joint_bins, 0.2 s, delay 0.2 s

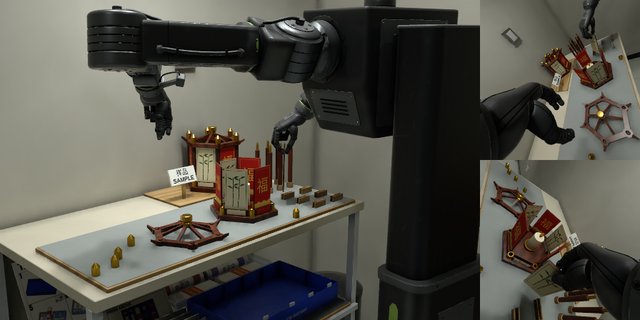R joints 98 50 -124 108 69 -25 16, 513 -156 179, 8 -5 -100, 61 79 1, 0, tips 14 36 103, 19 48 104, 4 48 102, -8 34 55, -18 33 50. L joints 116 81 -122 122 91 -45 -2, 450 274 285, 0 0 -100, -76 65 0, 43, tips 12 -11 104, 20 -67 105, 6 -67 105, -8 -34 55, -18 -33 50. Torso joints 821. Base. Camera -704 883 507, 79 -57 -22, -58 -81 0

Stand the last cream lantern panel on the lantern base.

127 122 134 131 133 122 119 0 128 128 128 128 128 128 128 128 128 128 128 128 128 128 128 133 128 126 128 130 126 127 137 128 128 128 128 128 128 128 128 128 128 128 128 128 128 128 124 128 128 128
